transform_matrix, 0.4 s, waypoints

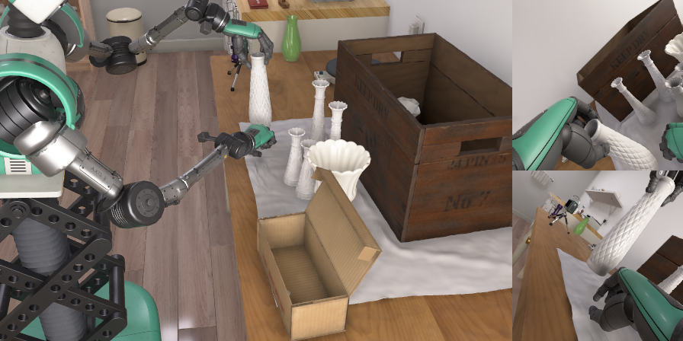R 582 139 19, 34 36 -87, 55 67 50, 1, tips 15 36 123, 15 61 126, 6 44 74, -10 40 66, -21 39 60. L 590 210 261, 30 0 -95, -94 19 -30, 32, tips 15 -23 124, 20 -70 125, 4 -70 126, -12 -63 122, -28 -65 109. Camera 274 -1199 858, 18 81 -55, 98 -22 0
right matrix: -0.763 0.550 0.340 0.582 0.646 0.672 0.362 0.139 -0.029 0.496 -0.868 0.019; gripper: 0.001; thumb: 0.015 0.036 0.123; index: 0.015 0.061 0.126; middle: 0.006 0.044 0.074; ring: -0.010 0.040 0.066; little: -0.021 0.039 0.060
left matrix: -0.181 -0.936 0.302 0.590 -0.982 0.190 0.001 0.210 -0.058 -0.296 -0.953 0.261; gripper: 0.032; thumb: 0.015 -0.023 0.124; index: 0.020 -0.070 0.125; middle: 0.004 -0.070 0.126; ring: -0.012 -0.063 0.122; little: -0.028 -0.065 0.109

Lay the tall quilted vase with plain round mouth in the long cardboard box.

right matrix: -0.763 0.555 0.332 0.581 0.646 0.676 0.355 0.138 -0.028 0.485 -0.874 0.009; gripper: 0.023; thumb: 0.016 0.014 0.127; index: 0.015 0.062 0.126
left matrix: -0.182 -0.936 0.301 0.592 -0.982 0.191 0.000 0.216 -0.058 -0.296 -0.954 0.310; gripper: 0.017; thumb: 0.020 -0.066 0.105; index: 0.020 -0.042 0.115; middle: 0.005 -0.054 0.120
